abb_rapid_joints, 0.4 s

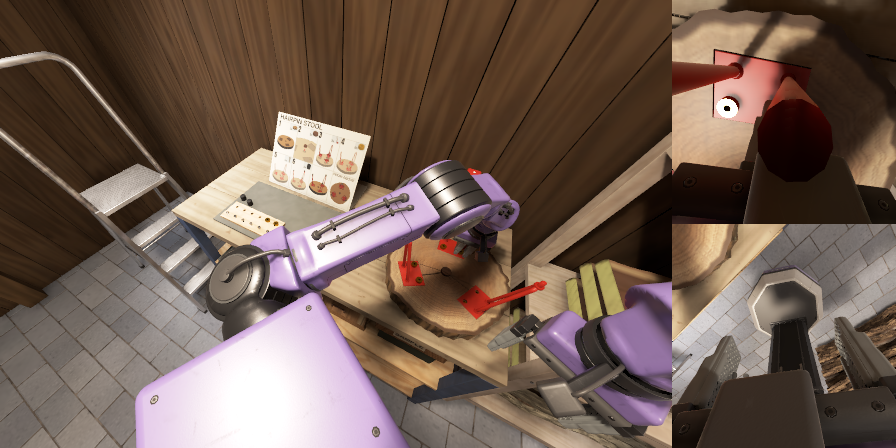R joints 139 27 66 119 104 87 -129, 356 -44 277, 0 0 -100, 0 -100 0, 94. L joints 112 -14 -10 61 27 -54 45, 652 200 62, 12 7 -99, 50 -87 0, 16. Torso joints 791. Base. Head 58 49. Camera 91 66 664, 35 56 -75, 85 -53 0
T_ROB_R: MoveAbsJ [139.3,27.2,65.5,119.0,104.2,87.2,-129.3], vmax, fine, tool0;
T_ROB_R: g_MoveTo 94.0;
T_ROB_L: MoveAbsJ [112.3,-13.7,-10.0,60.7,27.1,-53.7,45.3], vmax, fine, tool0;
T_ROB_L: g_MoveTo 16.5;
Set_torso [791.1];
Set_base [0.0,0.0,0.0];
Set_head [58.1,48.9];

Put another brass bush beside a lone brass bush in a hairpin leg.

T_ROB_L: MoveAbsJ [111.7,-13.5,-9.8,59.8,27.3,-55.2,45.9], vmax, fine, tool0;
T_ROB_L: g_MoveTo 0.5;
